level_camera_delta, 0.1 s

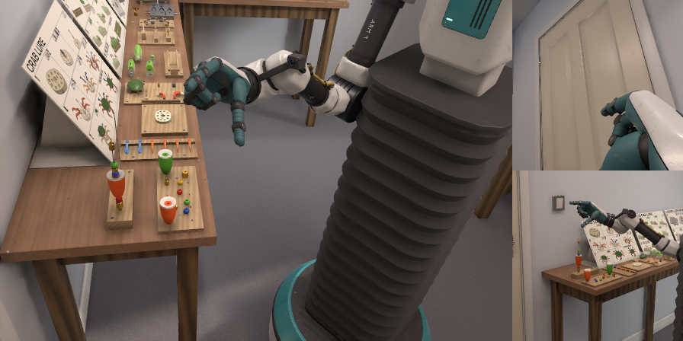R -25 323 528, -4 18 -98, -62 -77 -12, 72, tips 15 -12 123, 15 105 124, 6 44 75, -10 40 66, -21 39 59. Base. Camera 691, 6 62 78, 100 -10 0

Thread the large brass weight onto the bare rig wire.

R505546512527495487499t500500500i500500501m500500500r500500500l500500500 B500500500
